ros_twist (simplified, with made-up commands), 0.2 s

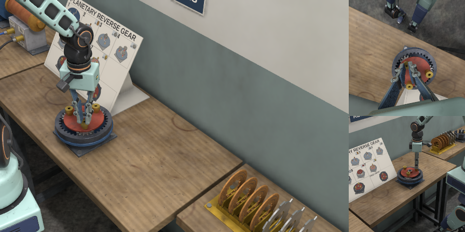R 340 195 119, 1 1 -100, -74 67 0, 12. Base. Camera -28 -714 934, 48 61 -64, 82 -57 7

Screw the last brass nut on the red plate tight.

twist: {linear: {x: 0.001, y: 0.001, z: 0.065}, angular: {x: -0.02, y: 0.02, z: 0.00}}
gripper: {position: 0.013}
cmd_vel: {linear: {x: 0.000, y: 0.000}, angular: {z: 0.00}}
